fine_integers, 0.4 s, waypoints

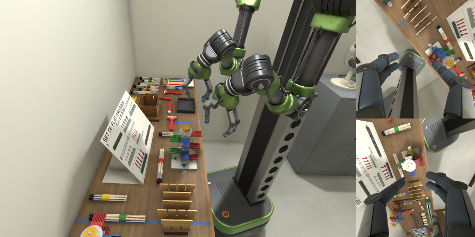R 428 48 386, 1 0 -100, -90 44 -1, 43, tips 0 -31 146, 12 29 147, -12 29 147. L 428 244 378, 10 0 -100, 46 -89 4, 69, tips 0 44 145, 12 -43 146, -12 -43 146. Base. Camera 747 730 808, -27 -76 -59, -95 31 4
42772,4826,38586,-16623,26542,-18,4323,0,-3091,14558,1152,2942,14663,-1151,2942,14663,42831,24378,37816,30286,7357,1515,6912,0,4368,14536,1151,-4253,14622,-1152,-4253,14622,0,0,0

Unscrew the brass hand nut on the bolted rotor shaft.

42743,4779,38606,-16616,26528,-15,4374,0,-3080,14507,1151,2999,14752,-1152,2999,14752,42767,24341,37823,30295,7363,1538,6970,0,4413,14519,1151,-4290,14623,-1152,-4290,14623,3065,4561,-914
